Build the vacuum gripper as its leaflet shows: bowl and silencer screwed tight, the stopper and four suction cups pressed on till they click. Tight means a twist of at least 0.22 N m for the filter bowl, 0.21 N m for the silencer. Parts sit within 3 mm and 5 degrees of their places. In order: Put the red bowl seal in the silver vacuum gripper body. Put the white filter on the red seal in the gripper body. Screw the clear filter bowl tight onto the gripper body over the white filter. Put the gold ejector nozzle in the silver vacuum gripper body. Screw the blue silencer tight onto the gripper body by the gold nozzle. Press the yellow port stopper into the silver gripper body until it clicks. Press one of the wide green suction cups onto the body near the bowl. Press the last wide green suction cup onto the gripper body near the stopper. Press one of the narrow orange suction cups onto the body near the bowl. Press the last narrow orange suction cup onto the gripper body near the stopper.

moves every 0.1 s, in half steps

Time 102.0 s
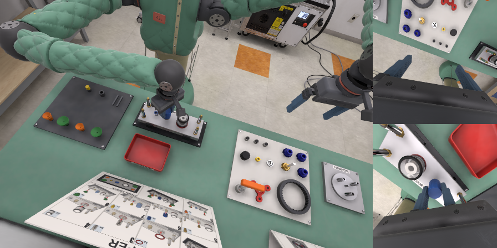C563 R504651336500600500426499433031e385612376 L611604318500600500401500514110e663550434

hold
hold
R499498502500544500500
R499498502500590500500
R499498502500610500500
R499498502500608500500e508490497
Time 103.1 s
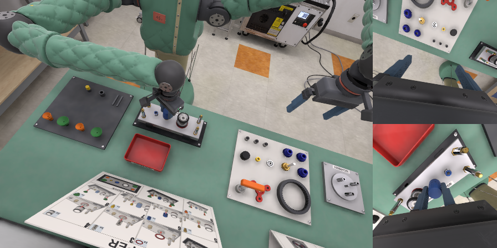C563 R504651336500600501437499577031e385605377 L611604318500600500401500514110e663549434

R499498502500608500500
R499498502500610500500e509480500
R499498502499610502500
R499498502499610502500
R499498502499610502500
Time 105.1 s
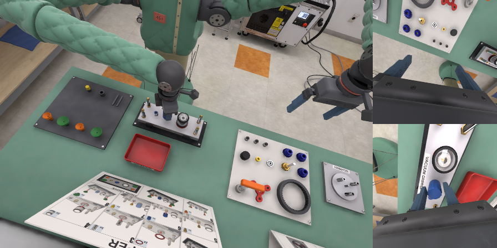C563 R504651336500600500521500402040e387580383 L611604318500600500401500514110e663550434

R496496503500492500500
R496496503500454500500
R498496504500416500500
R498498504500398500500
R499498502500394500500
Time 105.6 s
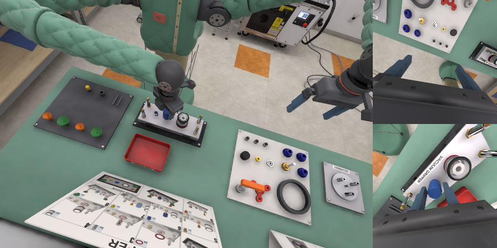C563 R504651336500600500573500432041e386585381 L611604318500600500401500514110e663549434

R499498502500392500500e504534487
R498498504500396500500
R498496504500396500500
R497498501500394500500
R497498501500394500500
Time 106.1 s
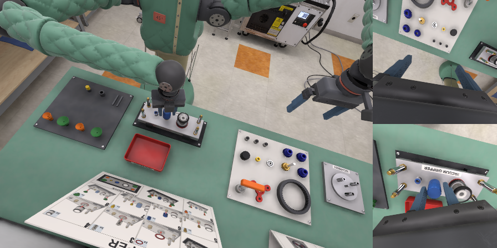C563 R504651336500600501597500523041e385592379 L611604318500600500401500514110e663549434

R496498503500394500500e504528491
R498496504501396498500
R499496502501394498500
R499498502500396500500
R499498502500394500500
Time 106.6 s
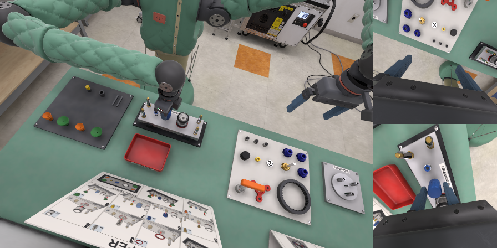C563 R504651336499600501535500594041e385599378 L611604318500600500401500514110e663550434

R499498502500396500500e506524492
R498498504501394498500
R498498504500394500500
R498496504500392500500
R499496502500392500500e508520493
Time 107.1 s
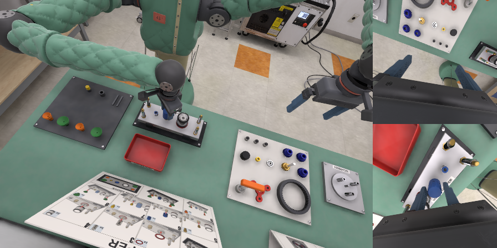C563 R504651336499600500441499581041e385605377 L611604318500600500401500514110e663550434

R499498502500394500500
R499498502500396500500
R498498504500394500500
R497496501500396500500
R497498501500402500478
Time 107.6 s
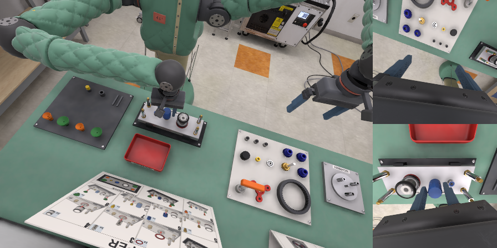C563 R504651336499600500400499498041e385609376 L611604318500600500401500514110e663550434

R499498502500436500500
hold
hold
hold
hold
R498496504500544500500e508492497
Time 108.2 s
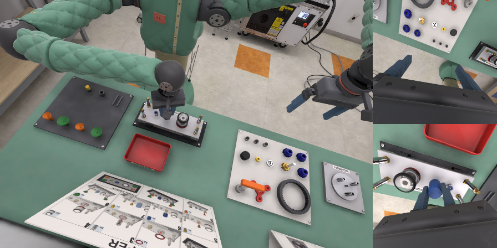C563 R504651336499600500402499482030e385611376 L611604318500600500401500514110e663550434

R498496504500588500500
R500496504500606500500
R500496504500606500500
R500496504500606500500e507486499
R500496504500608500500
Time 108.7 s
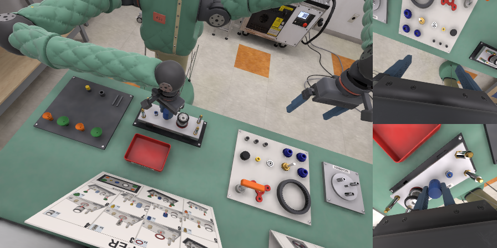C563 R504651336499600500422499563030e385606377 L611604318500600500401500514110e663550434

R500496504500608500500
R501496503500608500500
R501496503500608500500e507484499
R501496503500608500500
R501496503500608500500
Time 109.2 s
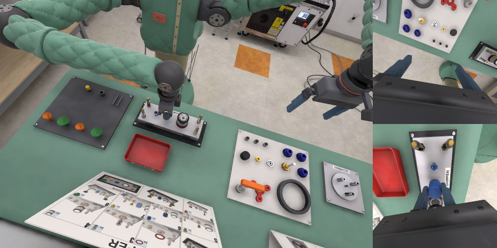C563 R504651336500600501520499598030e385601378 L611604318500600500401500514110e663550434

R501494503499606502500
R501494503499604502500
R501494503500604500500e508476502
R501494503500608500500
R501494503499608502500
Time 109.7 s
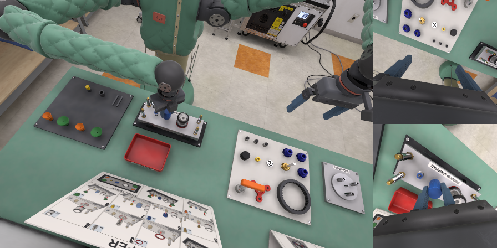C563 R504651336500600501588500548030e385595379 L611604318500600500401500514110e664550434

R499494502499610502500
R499494502499606502500
R499494502499606502500
R499494502499606502500e514470503
R499494502499606502500
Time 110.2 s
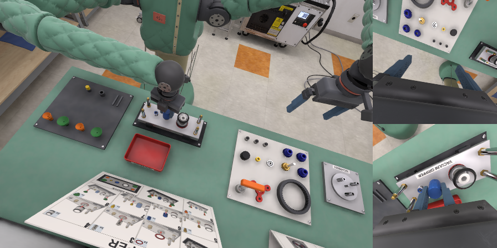C563 R504651336500600500584500445031e386588381 L611604318500600500401500514110e663550434

R499494502499602502500
R499494502500572500500
R499494502500540500500
R499494502500516500500
hold
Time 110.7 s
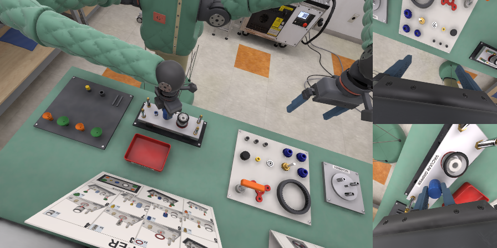C563 R504651336500600500552500415031e387583382 L611604318500600500401500514110e663550434

hold
R499494502500502500514
R499494502500502500513
hold
hold
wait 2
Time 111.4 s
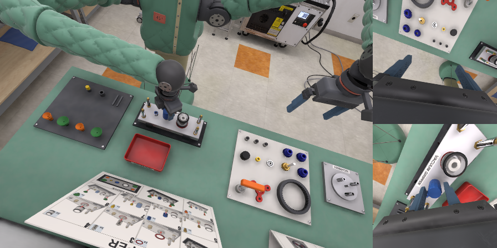C563 R504651336500600500552500414044e387583382 L611604318500600500401500514110e663550434

R496480503500492500500
R496462503500484500500
R493454505498478499500
R488454507500474500503
R477458511500470500500
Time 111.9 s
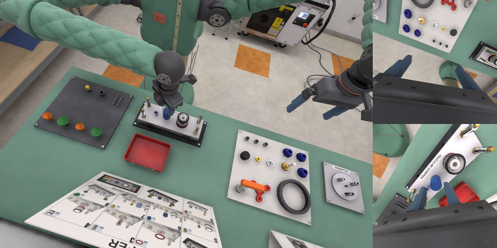C563 R503643337500600500564500423044e385581383 L611604318500600500401500514110e663550434

R466460515500468500500
R455468518500464500495
R446478523500462500494
R438490525500462500500
R430500530500462500500
